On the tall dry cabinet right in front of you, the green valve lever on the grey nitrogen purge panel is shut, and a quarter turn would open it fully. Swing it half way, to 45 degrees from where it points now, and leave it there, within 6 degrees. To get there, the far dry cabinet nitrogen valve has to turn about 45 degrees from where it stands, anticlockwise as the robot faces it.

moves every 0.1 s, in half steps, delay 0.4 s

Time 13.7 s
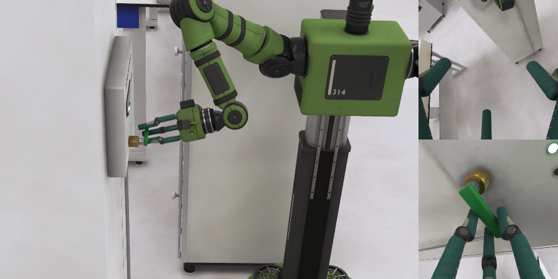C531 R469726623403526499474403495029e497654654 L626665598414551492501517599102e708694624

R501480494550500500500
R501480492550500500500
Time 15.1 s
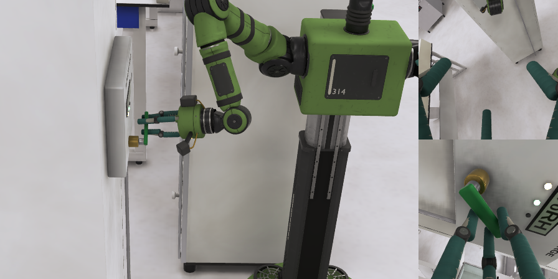C531 R469717620403518516476432431029e505650646 L626665599414551492501517599102e708694624

R502498496506500499527
hold
hold
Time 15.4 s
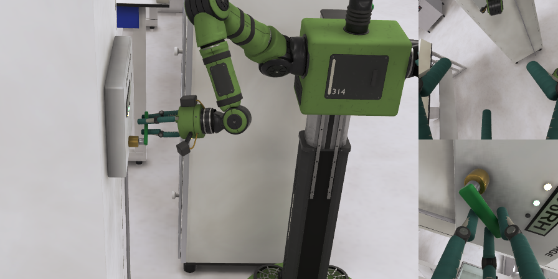C531 R469717620403518517476432430029e505650646 L626665599414551492501517599102e708694624

hold
hold
hold
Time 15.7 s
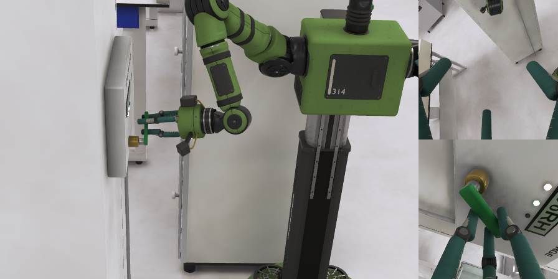C531 R469717620403518517476433430036e506650646 L626665599414551492501517599102e708694624

R508500499500500500526
R524496497
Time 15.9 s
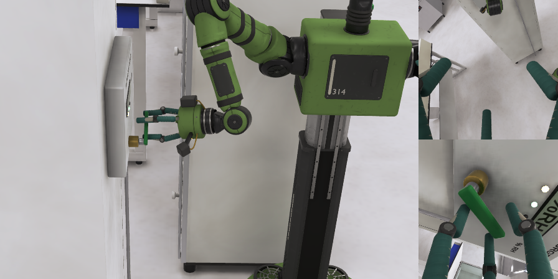C531 R470717620403517517476434429056e506650645 L626665598414551492500517599102e708694624

R547492492500500500540
R569486488500500500528
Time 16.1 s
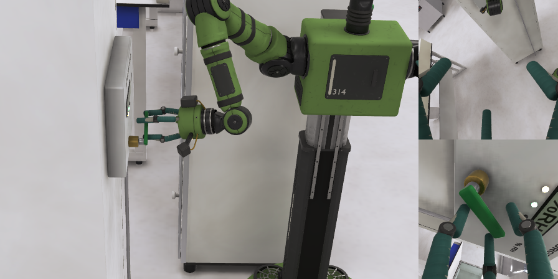C531 R470717620403518517476434429056e506650645 L626665598414551492501517599102e708694624

R581484487
R583484486
